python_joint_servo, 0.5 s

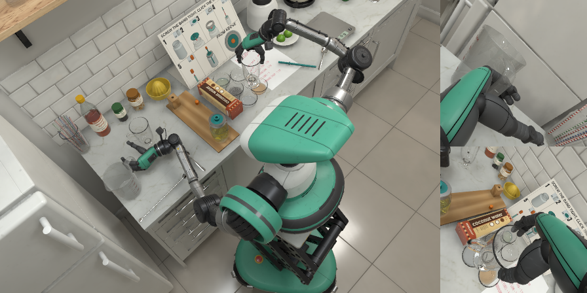R joints 71 86 -35 114 99 -81 5, 429 -334 1176, 1 0 -100, 91 42 1, 73, tips 15 4 124, 23 93 126, 6 92 125, -10 43 56, -22 42 50. L joints 42 3 -30 67 -67 -91 165, 656 263 1001, 88 46 -12, 45 -89 -6, 58, tips 31 17 121, 20 -56 123, 4 -56 122, -12 -57 119, -23 -58 106. Torso joints 282. Base. Camera -221 459 2229, 40 -33 -85, -77 -63 -12
right.servo_j([1.238, 1.506, -0.619, 1.994, 1.725, -1.414, 0.085])
right.gripper.move(0.073)
right.move_thumb(0.015, 0.004, 0.124)
right.move_index(0.023, 0.093, 0.126)
right.move_middle(0.006, 0.092, 0.125)
right.move_ring(-0.010, 0.043, 0.056)
right.move_little(-0.022, 0.042, 0.050)
left.servo_j([0.731, 0.046, -0.527, 1.161, -1.172, -1.595, 2.882])
left.gripper.move(0.058)
left.move_thumb(0.031, 0.017, 0.121)
left.move_index(0.020, -0.056, 0.123)
left.move_middle(0.004, -0.056, 0.122)
left.move_ring(-0.012, -0.057, 0.119)
left.move_little(-0.023, -0.058, 0.106)
torso.move(0.282)
base.move(0.000, 0.000, 0.000)

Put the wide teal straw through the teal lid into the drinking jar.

right.servo_j([1.240, 1.505, -0.617, 1.994, 1.726, -1.417, 0.086])
right.gripper.move(0.059)
right.move_thumb(0.018, 0.041, 0.119)
right.move_index(0.021, 0.075, 0.127)
right.move_middle(0.007, 0.075, 0.122)
right.move_little(-0.021, 0.042, 0.051)
left.servo_j([0.730, 0.046, -0.527, 1.163, -1.172, -1.595, 2.881])
left.gripper.move(0.078)
left.move_thumb(0.030, 0.017, 0.121)
left.move_index(0.021, -0.077, 0.126)
left.move_middle(0.003, -0.077, 0.125)
left.move_ring(-0.013, -0.076, 0.122)
left.move_little(-0.028, -0.079, 0.109)
